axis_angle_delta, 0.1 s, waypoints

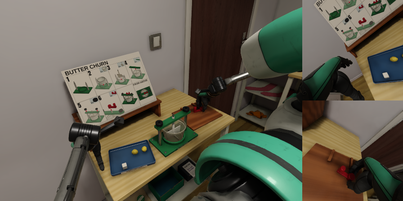R 525 -279 27, 0 1 -100, 93 -37 0, 21, tips 15 28 124, 24 65 125, 6 64 125, -10 40 66, -22 39 60. L 491 357 125, 0 0 -100, -100 -1 0, 96, tips 15 12 123, 21 -106 124, 4 -106 125, -13 -107 122, -28 -104 102. Base. Camera 16 407 601, 71 -47 -52, -59 -80 -8

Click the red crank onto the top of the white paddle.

right position: 0.1 0.0 0.0; gripper: 1.3; thumb: 0.0 0.4 0.0; index: 0.0 -0.4 0.0; middle: 0.0 -0.5 0.0; ring: 0.0 0.1 -0.1; little: 0.0 0.0 0.0
left position: 0.0 0.1 0.0; rotation: 0.09 0.26 -0.96 0.4
base: 0.0 0.0 0.0
